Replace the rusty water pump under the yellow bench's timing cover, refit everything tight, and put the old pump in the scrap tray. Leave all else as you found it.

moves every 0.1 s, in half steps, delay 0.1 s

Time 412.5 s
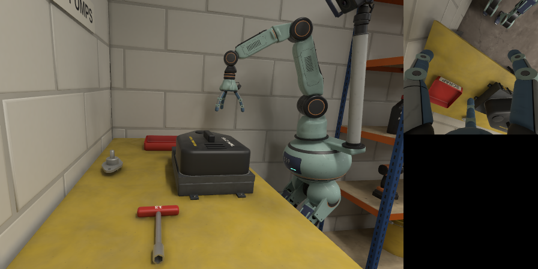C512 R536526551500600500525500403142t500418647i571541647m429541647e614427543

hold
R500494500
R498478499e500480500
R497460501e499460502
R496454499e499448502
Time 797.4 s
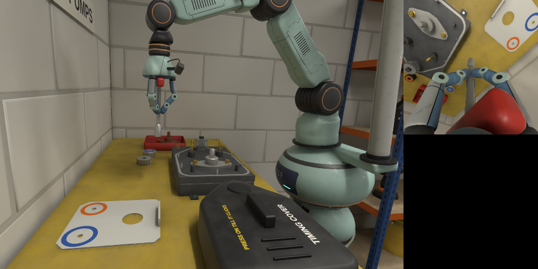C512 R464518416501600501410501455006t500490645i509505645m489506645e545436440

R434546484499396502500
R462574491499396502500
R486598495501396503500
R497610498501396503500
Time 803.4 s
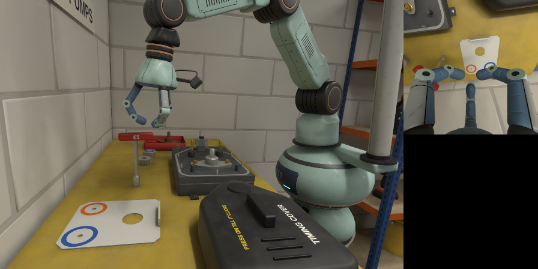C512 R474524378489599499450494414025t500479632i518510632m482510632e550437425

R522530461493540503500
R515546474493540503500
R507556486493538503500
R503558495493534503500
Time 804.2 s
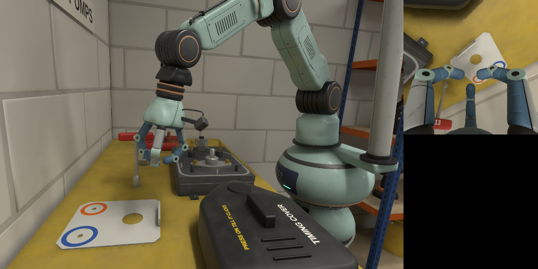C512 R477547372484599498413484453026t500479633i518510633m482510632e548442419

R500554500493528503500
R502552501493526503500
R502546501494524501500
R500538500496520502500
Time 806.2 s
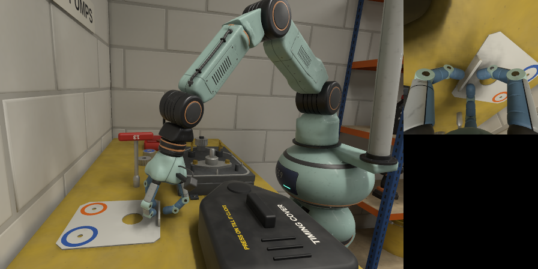C512 R478574372480598497404480482026t500479633i518510633m482510632e541454414

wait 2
Rt500503500i498499500m502499500
Rt500505500i495498500m504498500
Rt500505500
Rt500504500i495497500m504498500
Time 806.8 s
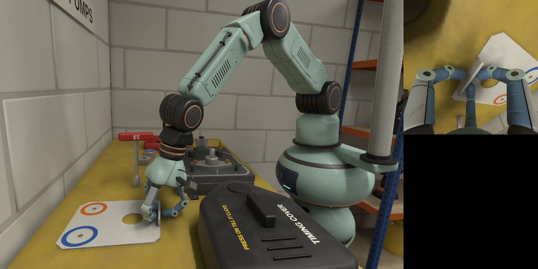C512 R478576372480598497404480482020t500482633i515509633m484509632e541455413

Rt500504500i495497500m504498500
Rt500504500i496497500m504498500
Rt500504500i495497500m504498500
Rt500498500i495497500m504498500
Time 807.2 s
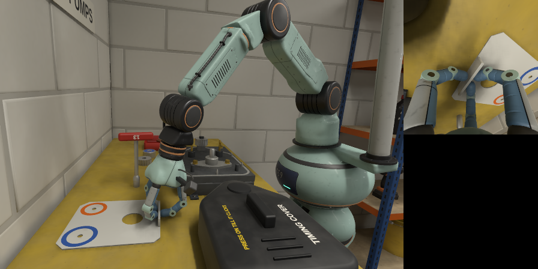C512 R478576372480598497404480482010t500487633i510506633m488507632e541455413

Ri495497499m504497500
Ri495496499m504497500
Rm504497500
Rm505497500
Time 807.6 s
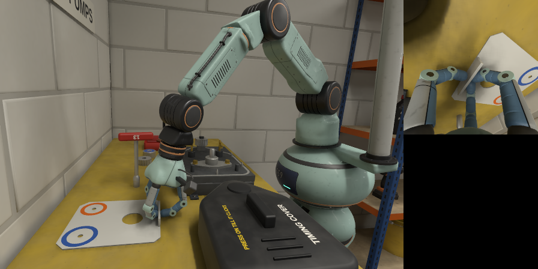C512 R478576372480598497404480482005t500484633i506504634m492504633e541455413

Rt500507497i492495493m508496494
Rt500515490i482490481m517491482
Rt500522483i474486468m524487470
R500492500t500521482i474485468m524486470
R500482500t500522483i474485469m525485471
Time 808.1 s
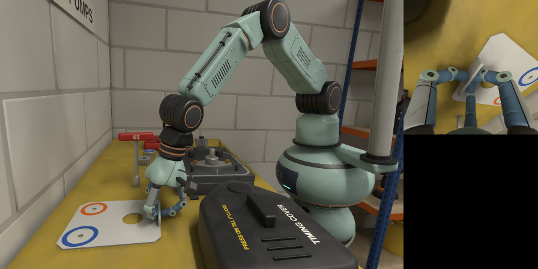C512 R478576372480598497404480482001t500486632i505503632m495504632e541455413

R500476500
R500474500
R500482500
Rm525485470
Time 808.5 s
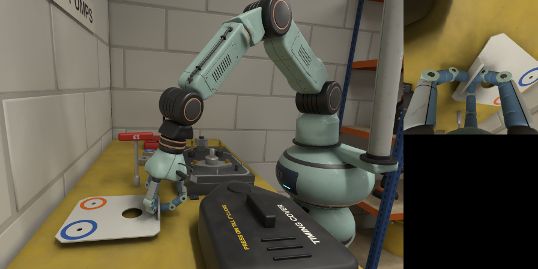C512 R478571372480598497404480482001t500487632i505504633m495504632e542452414

hold
hold
R500474500
R500448500
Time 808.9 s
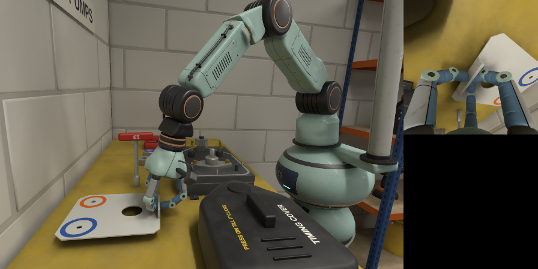C512 R478570372481598497404480482001t500487632i505504633m495504632e543451415

R500418500
R500392500
R500378500
R502376501
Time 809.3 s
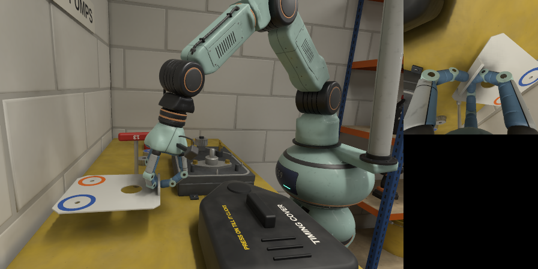C512 R477550372480598497404480482001t500487632i505504633m495504632e549441419

R505376503500504500500
R513384513498514499500
R537414542498546496500
R562450569498578492500
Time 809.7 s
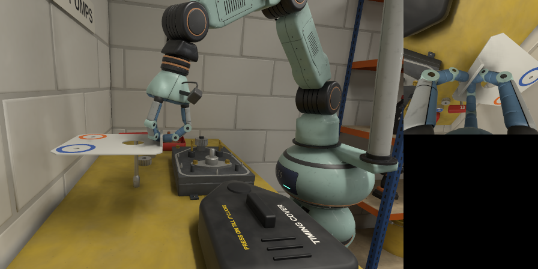C512 R479527373481598497403481487001t500487632i505504633m495504632e555433424

R578478585500594493500
R580494592502600494500
R582502593502604497500
R580504592506604499500
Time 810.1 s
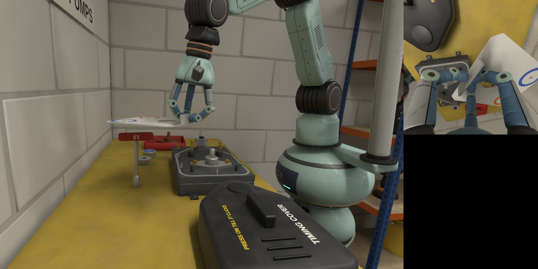C512 R495521391487599507415486550001t500487632i505504633m495504632e566423434

R580516589509600501500
R573534581509590504500
R546570553508560503500
R520596524504528501500
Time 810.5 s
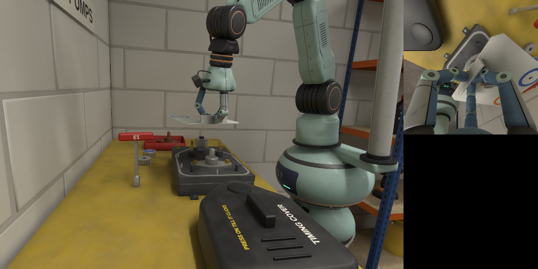C512 R513526411496598518476482595001t500487632i505504633m495504632e574418441

R505588506
R503562499
R503530499
R502508501502500501500
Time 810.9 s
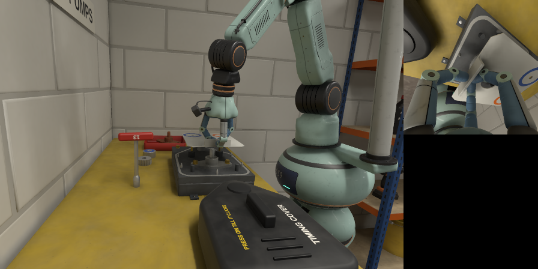C512 R515543413497598519482481597001t500487632i505504633m495504632e568421437

hold
hold
R498504499501500498500
R497508501
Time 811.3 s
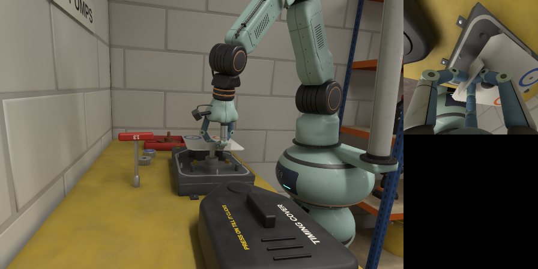C512 R515543413497598519483480597001t500487632i505504633m495504632e568421437

R497508501
R500506500
R500506500
R500506500
